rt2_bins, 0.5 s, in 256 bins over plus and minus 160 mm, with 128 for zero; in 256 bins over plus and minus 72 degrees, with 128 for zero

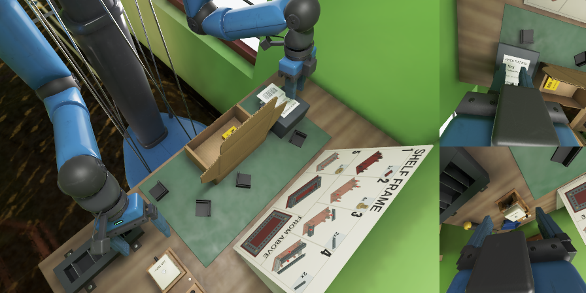R 491 -287 111, 51 -4 -86, 36 92 17, 94. L 470 271 152, 23 3 -97, 5 -100 -2, 30. Base. Camera 650 -206 730, -31 30 -90, 69 72 1

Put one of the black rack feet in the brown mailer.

0 128 128 128 128 128 128 0 188 117 99 125 133 129 173 128 128 128
